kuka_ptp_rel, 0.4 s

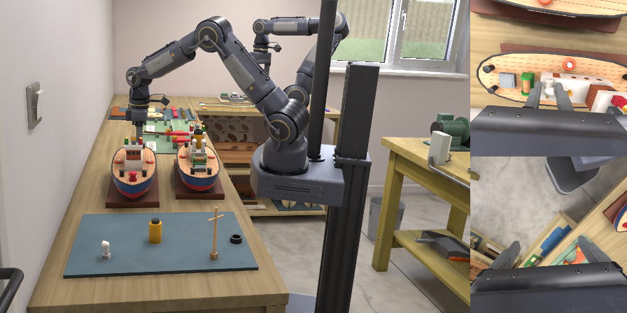R joints -9 -23 -28 108 -30 86 8, 228 -421 324, 0 1 -100, 43 90 1, 110. L joints -19 48 -12 77 -11 60 36, 561 122 147, 0 -2 -100, -35 94 -2, 26. Torso joints 553. Base. Camera 4 1571 563, 15 -95 -28, -98 -17 6

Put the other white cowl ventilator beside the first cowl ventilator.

L: PTP_REL {A1 -0.76, A2 -7.25, A3 0.08, A4 -1.62, A5 -0.48, A6 8.71, A7 -3.03}
L: GRIP(31.3)
